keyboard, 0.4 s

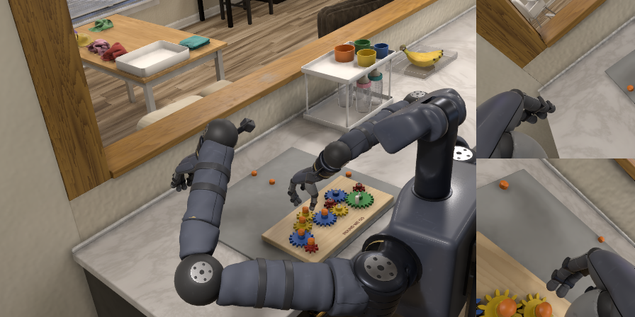R 96 1029 1405, 0 100 0, -76 0 65, 34, tips 15 22 125, 23 71 125, 6 71 125, -10 40 62, -22 40 57. L -159 789 1159, 0 100 0, 72 0 -69, 96, tips 15 12 123, 21 -106 124, 4 -106 125, -13 -107 122, -28 -104 102. Base. Camera 1109, -5 52 85, 100 10 0

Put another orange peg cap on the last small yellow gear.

R> a65 r8 s1 q3 ring 0 0 3 little 0 0 1
